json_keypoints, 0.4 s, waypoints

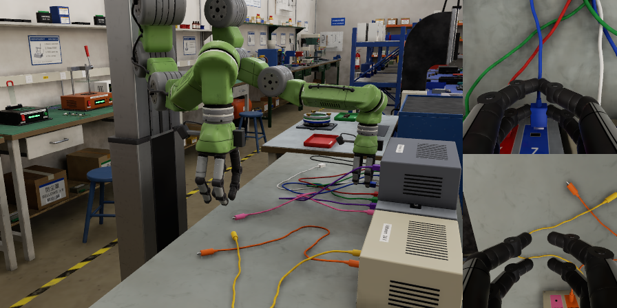R 359 -439 191, 0 0 -100, 0 100 0, 18, tips 18 -17 147, 18 17 147, -18 17 147, -18 -17 147. L 558 161 61, -3 -1 -100, 1 100 -1, 0, tips 18 2 146, 18 -6 145, -18 -16 146, -18 15 146. Base. Camera 723 -1170 487, -40 88 -25, 91 41 -2
{"right": {"points": [359.3, -438.0, 310.7, 359.2, -457.4, 190.7, 359.1, -419.6, 190.6], "thumb": [18.3, -16.8, 146.7], "index": [18.4, 17.1, 146.6], "middle": [-18.4, 17.0, 146.8], "ring": [-18.4, -16.7, 146.7]}, "left": {"points": [561.3, 162.7, 180.6, 557.7, 171.2, 60.6, 557.5, 151.2, 60.8], "thumb": [18.4, 2.5, 145.8], "index": [18.4, -6.5, 145.5], "middle": [-18.4, -16.5, 146.0], "ring": [-18.4, 14.6, 145.9]}, "base": [0.0, 0.0, 0.000]}

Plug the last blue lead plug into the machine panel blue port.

{"right": {"points": [359.5, -438.2, 310.4, 359.4, -457.7, 190.5, 359.3, -419.9, 190.3], "thumb": [18.7, -17.4, 147.1], "index": [18.4, 17.7, 146.8], "middle": [-18.4, 16.7, 146.7], "ring": [-18.4, -16.6, 146.7]}, "left": {"points": [569.4, 162.2, 170.9, 567.0, 170.8, 50.8, 566.8, 150.8, 51.0], "thumb": [18.4, -27.0, 124.7], "index": [18.4, 33.1, 115.4], "middle": [-18.4, 25.9, 118.3], "ring": [-18.4, -27.2, 117.4]}, "base": [0.3, 0.0, -0.001]}
